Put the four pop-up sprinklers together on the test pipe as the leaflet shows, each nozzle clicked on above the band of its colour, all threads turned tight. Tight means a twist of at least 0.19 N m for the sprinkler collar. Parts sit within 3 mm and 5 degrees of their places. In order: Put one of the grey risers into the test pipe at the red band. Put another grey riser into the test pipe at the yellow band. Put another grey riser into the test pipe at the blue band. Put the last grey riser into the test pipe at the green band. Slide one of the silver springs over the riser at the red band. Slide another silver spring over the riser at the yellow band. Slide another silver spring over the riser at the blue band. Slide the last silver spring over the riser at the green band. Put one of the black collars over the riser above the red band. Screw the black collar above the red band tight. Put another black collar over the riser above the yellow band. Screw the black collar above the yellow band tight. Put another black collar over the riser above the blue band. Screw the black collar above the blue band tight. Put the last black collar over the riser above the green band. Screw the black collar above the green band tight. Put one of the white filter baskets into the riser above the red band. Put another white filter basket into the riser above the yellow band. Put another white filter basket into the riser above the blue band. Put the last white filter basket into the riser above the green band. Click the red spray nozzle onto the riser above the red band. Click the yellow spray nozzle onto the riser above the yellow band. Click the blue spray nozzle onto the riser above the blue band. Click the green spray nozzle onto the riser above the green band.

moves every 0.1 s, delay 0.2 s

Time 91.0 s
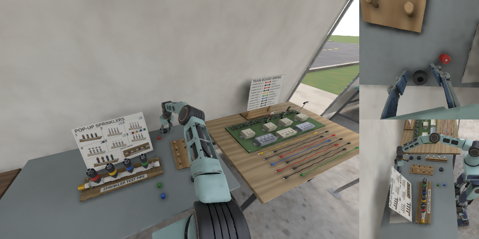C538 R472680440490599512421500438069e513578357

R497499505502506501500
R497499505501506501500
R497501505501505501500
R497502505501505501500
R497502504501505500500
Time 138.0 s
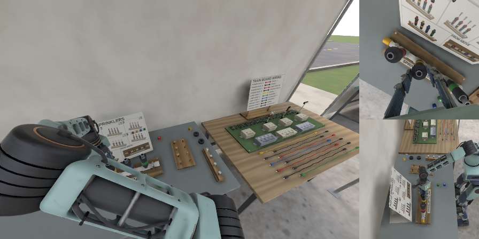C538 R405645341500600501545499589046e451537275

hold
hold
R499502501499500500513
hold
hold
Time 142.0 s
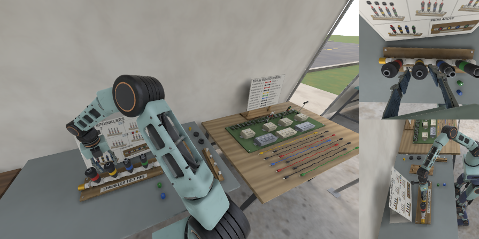C538 R405646341500600500567500574059e478532320

hold
hold
hold
R501500500500500500477
hold
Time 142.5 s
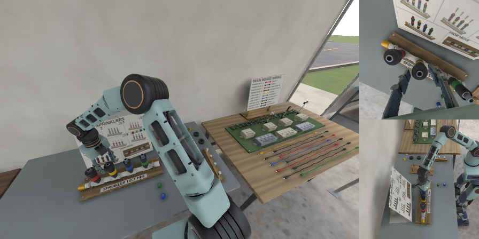C538 R405646341500600500545500590059e479532321

R500500500
hold
hold
hold
R499500500500513500500
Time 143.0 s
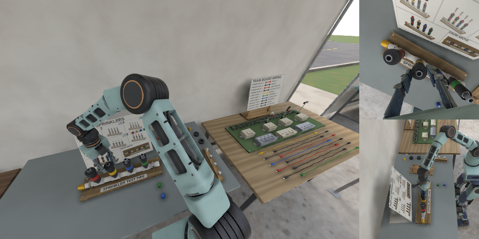C538 R405646341500600500544500590047e479532321

R499501500500534500500
R499501500499549500500
R499501500499554500500e490494484
R499501500499554500500
R499501500500554500500
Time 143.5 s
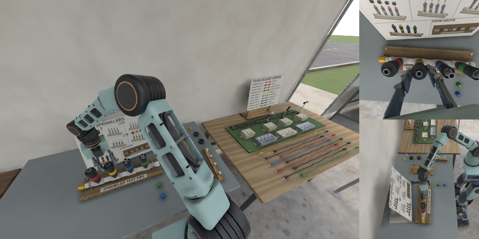C538 R405646341500600500590500545047e476530316

R499501500500554500500
R499501500500554500500
R499501500500554500500
R498501500499553500500
R498501500499554500500
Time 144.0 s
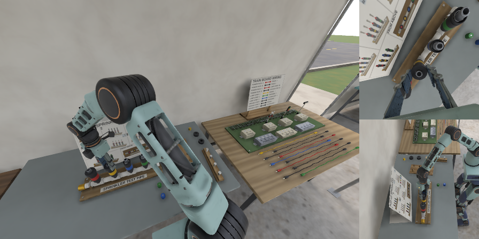C538 R405646341500600500585500447047e472528308

R498501500499554500500
R498501500499554500500
R498501500499555500500
R498501500499554500500e489502485
R498501501499554500500
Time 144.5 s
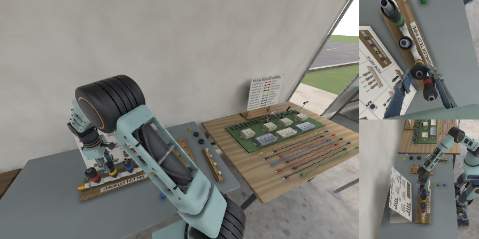C538 R405646341500600501498501400047e468528301

R498501501499553501500
R498501501499554501500
R498501501499555501500
R498501501499553501500
R498501501500553501500
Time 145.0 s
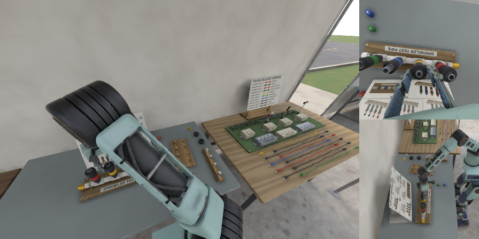C538 R405646341501600500413501451047e462529293

R498501501500554501500
R498501501500554501500e490505485
R498501501500554501500
R499501501500554500500
R499501501500554500500
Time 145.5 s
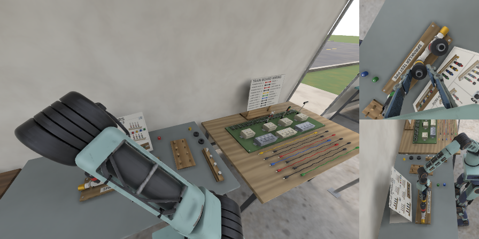C538 R405646341500600500412501548047e458531286

R499501501500554500500
R499501501500553500500
R499501501499554500500e489510486
R499501501499554500500
R499501501499553500500
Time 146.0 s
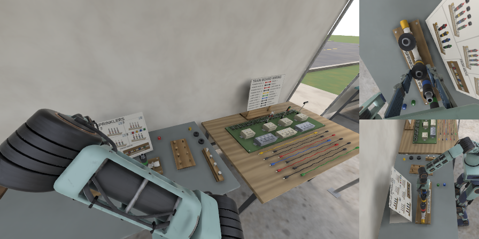C538 R405646341500600500496500600047e453535279

R499501501499554500500
R499501501499542500500
R499501501499519500500
hold
hold
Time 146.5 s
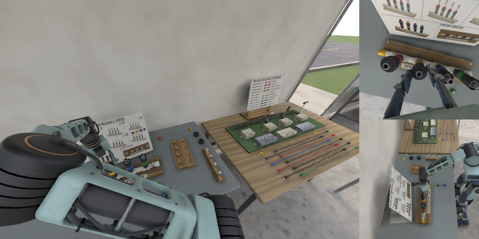C538 R405646341501600500568499573047e449539274

R499501501500500501512
hold
hold
hold
R500500500500496500500
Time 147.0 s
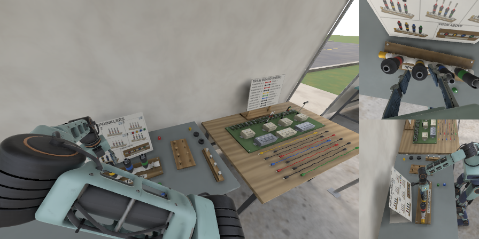C538 R405647341500600500568500573059e449539274

R500500500500477500500
R500500500500457500500
R500500500501448500500
R500500500501446501500e508492510
R501500500500447500500
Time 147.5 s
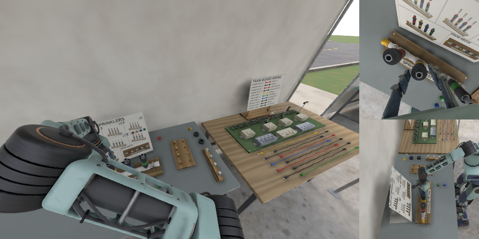C538 R404647341500600500520500598059e452536277

R500500500500446500500
R500500500501446500500
R500499500501446501500
R500499499500447500500
R500500500500448500500
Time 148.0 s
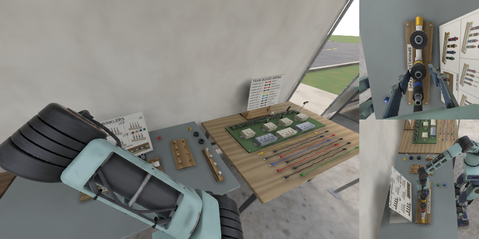C538 R405647341500600500426500567059e457532284

R500500500500447500500
R500500500501446500500
R500499500501447501500
R500500500500448500500e507497511
R501500500500446500500
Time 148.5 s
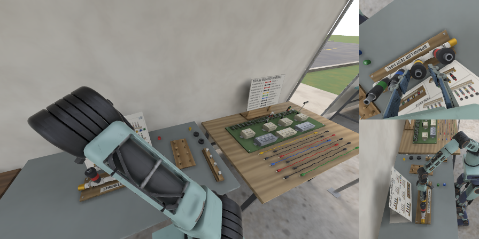C538 R405646341500600501404500472059e462529292

R500500500500446500500
R500499500500447500500
R500500500501447500500
R500500500501447500500
R500500500500446500500
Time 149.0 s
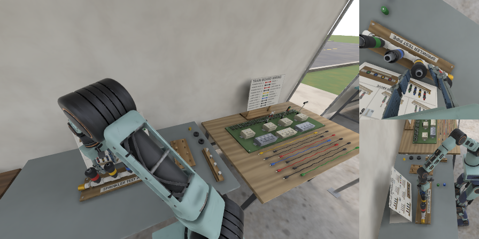C538 R405647341500600500464500407059e465528298

R500500500500447500500
R500501500500447500500
R500500500500446500500e507501511
R500500500500447500500
R500500500501446500500
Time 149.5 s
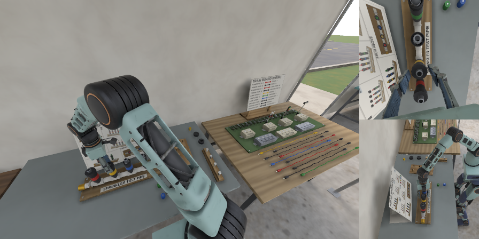C538 R405647341500600500569500427059e470528307

R500500500501447501500
R500500500500448500500
R501500500500447500500
R500500500500446500500
R500500500500447500500
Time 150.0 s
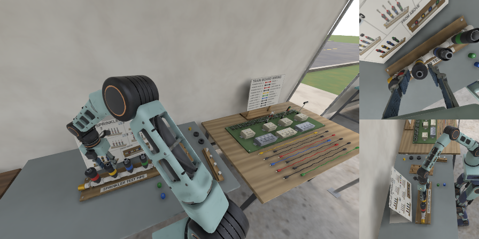C538 R405647341500600500598500522059e475530314

R500500500500447500500
R500500500500451500500
R500500500500470500500
R500500500500490500500
hold
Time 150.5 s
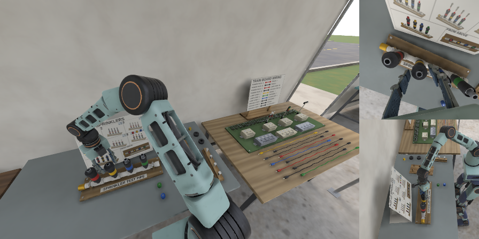C538 R405646341500600500546500589059e479533321

hold
R500500500500500500477
hold
hold
hold
hold
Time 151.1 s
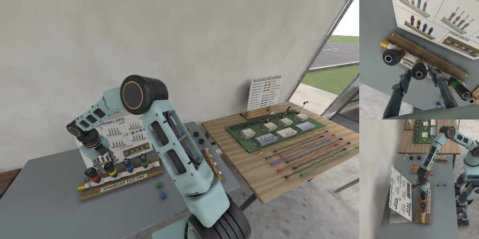C538 R405646341500600500544500590047e479533321

hold
R500501500500512500500e497497494
R500501500500534500500
R500501499500548500500
R500501499500552500500
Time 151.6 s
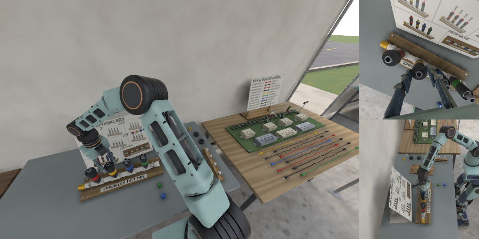C538 R405647341500600500556500583046e477532319

R500501499499551500500
R499501499499552500500
R499501499500552500500
R499501499500553501500
R499501499499553501500
